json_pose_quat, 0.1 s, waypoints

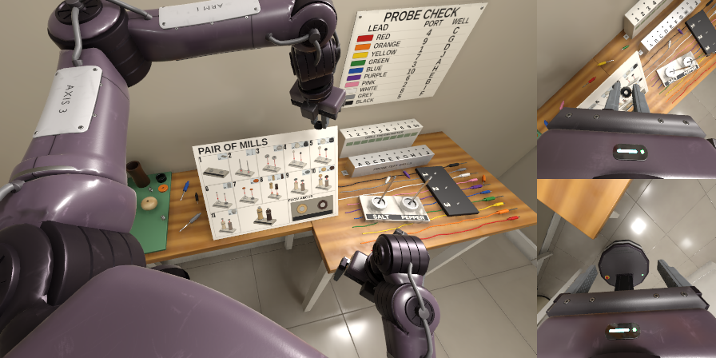R 371 -58 90, 0 0 -100, 0 -100 0, 110. L 608 204 327, 45 -2 -89, -4 -100 0, 21. Base. Head 33 49. Camera 122 43 676, 54 36 -76, 55 -84 0
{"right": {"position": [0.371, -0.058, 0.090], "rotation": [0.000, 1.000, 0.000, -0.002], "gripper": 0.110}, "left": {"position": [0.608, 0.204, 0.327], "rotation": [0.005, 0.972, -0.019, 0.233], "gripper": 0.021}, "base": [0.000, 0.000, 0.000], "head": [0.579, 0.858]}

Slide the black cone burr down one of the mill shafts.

{"right": {"position": [0.371, -0.057, 0.090], "rotation": [0.000, 1.000, 0.000, -0.001]}, "left": {"position": [0.607, 0.206, 0.327], "rotation": [0.006, 0.972, -0.023, 0.234], "gripper": 0.016}, "base": [0.017, -0.055, -0.167], "head": [0.571, 0.861]}
